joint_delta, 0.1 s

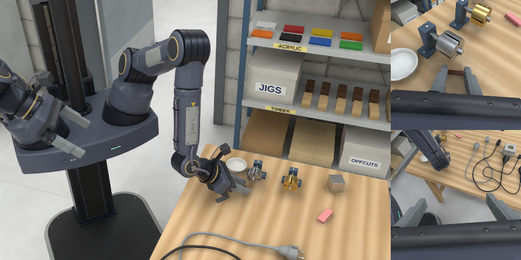R joints -20 3 -11 115 32 45 96, 412 -73 308, 28 68 -67, 94 -35 4, 110. L joints -4 58 -10 105 -93 62 157, 481 359 15, 17 78 -60, 98 -22 0, 29. Torso joints 513. Camera 1224 -185 904, -71 37 -60, 45 89 0

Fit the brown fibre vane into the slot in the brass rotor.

R500500500501501499499500 L495490519510509519497471
